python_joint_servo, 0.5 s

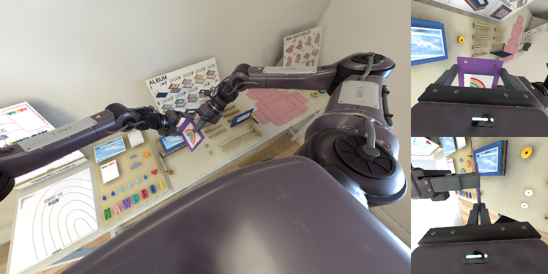R joints 86 73 -103 109 -46 29 132, 437 -183 198, 0 70 -71, -1 -71 -70, 5. L joints 84 16 -107 83 -28 14 -19, 498 -153 175, -1 -72 -69, 0 -69 72, 99. Torso joints 806. Base. Head -31 58. Camera 116 -38 702, 45 -27 -85, -51 -86 0
right.servo_j([1.499, 1.267, -1.801, 1.904, -0.801, 0.501, 2.301])
right.gripper.move(0.005)
left.servo_j([1.469, 0.280, -1.868, 1.447, -0.484, 0.252, -0.330])
left.gripper.move(0.099)
torso.move(0.806)
base.move(0.000, 0.000, 0.000)
head.move(-0.537, 1.012)

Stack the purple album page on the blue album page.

right.servo_j([1.499, 1.267, -1.800, 1.902, -0.802, 0.503, 2.300])
right.gripper.move(0.032)
left.gripper.move(0.088)
